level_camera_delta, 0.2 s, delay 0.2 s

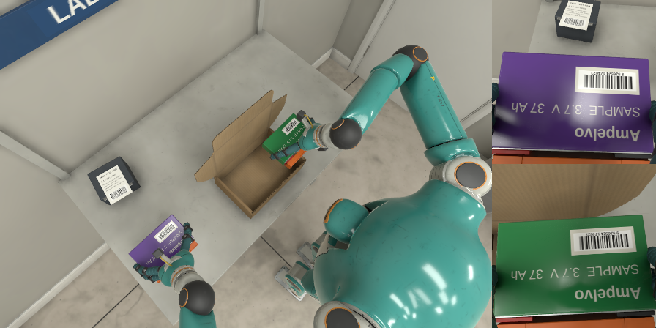R 161 795 405, -38 85 37, 69 -1 73, 126, tips 0 -82 141, 12 78 144, -12 79 142. L -201 814 82, -51 70 50, 71 0 71, 126, tips 0 81 141, 12 -79 143, -12 -80 142. Base. Camera 996, 2 93 37, 100 -3 0

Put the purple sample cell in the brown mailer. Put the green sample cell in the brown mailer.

R435540453496500496500t500527508i500473507m500482506 L501498499500500500500t500471508i500524507m500522507 B500500500
